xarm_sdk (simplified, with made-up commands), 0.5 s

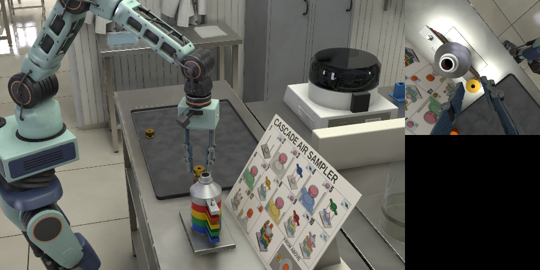R 287 -469 173, 0 1 -100, -66 75 1, 39. Base. Camera -413 -1474 910, 51 72 -47, 81 -58 -1
arm.set_servo_cartesian([287.4, -469.0, 172.8, 179.6, 0.2, -138.3])
arm.set_gripper_position(240)
base.move(0.0, 0.0, 0.0)

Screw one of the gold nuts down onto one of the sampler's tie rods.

arm.set_servo_cartesian([287.7, -467.6, 172.8, 179.9, 0.6, -123.0])
arm.set_gripper_position(136)
base.move(0.0, -0.1, 0.0)
